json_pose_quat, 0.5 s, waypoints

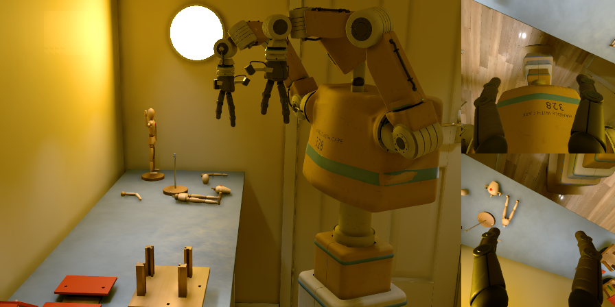R 305 -354 347, 0 0 -100, 0 100 0, 126, tips 0 -74 146, 0 74 147. L 284 -7 419, 0 0 -100, 0 -100 0, 126, tips 0 75 146, 0 -74 147. Base. Camera 894 1303 660, -33 -91 -24, -94 34 1
{"right": {"position": [0.305, -0.354, 0.347], "rotation": [0.002, 0.000, -1.000, -0.001], "gripper": 0.126, "thumb": [0.000, -0.074, 0.146], "index": [0.000, 0.074, 0.147]}, "left": {"position": [0.284, -0.007, 0.419], "rotation": [0.001, -1.000, 0.000, 0.001], "gripper": 0.126, "thumb": [0.000, 0.075, 0.146], "index": [0.000, -0.074, 0.147]}, "base": [0.000, 0.000, 0.000]}

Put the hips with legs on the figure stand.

{"right": {"rotation": [0.001, 0.000, -1.000, -0.002]}, "left": {"position": [0.284, -0.008, 0.418], "rotation": [0.002, -1.000, 0.000, 0.002]}, "base": [0.065, 0.053, 0.111]}
